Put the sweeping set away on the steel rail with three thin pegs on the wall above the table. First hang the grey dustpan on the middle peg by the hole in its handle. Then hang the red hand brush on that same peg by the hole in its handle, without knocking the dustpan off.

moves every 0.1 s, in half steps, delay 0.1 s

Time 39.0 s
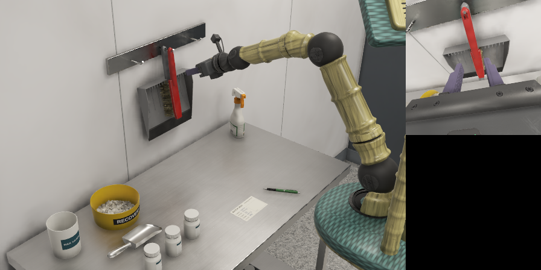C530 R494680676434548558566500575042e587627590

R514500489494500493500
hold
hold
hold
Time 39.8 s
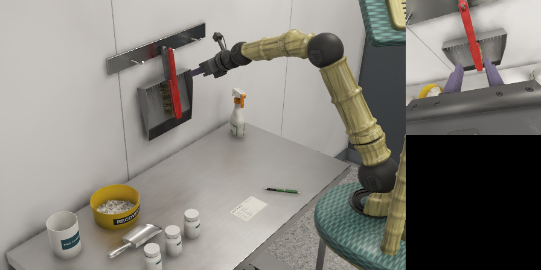C530 R496680675436551557566499575042e586626588

hold
hold
hold
hold
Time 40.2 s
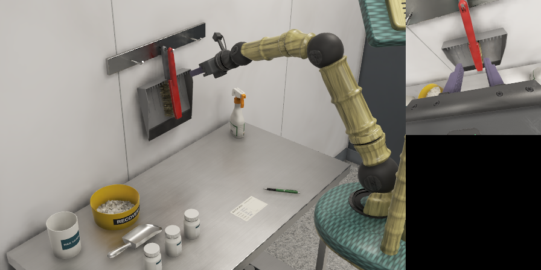C530 R496680675436551557566499575042e586626588

hold
hold
hold
hold
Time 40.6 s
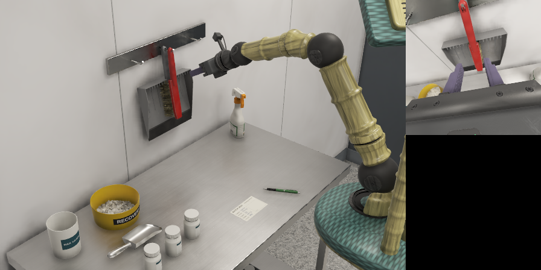C530 R496680675436551557566499575042e586626588

done
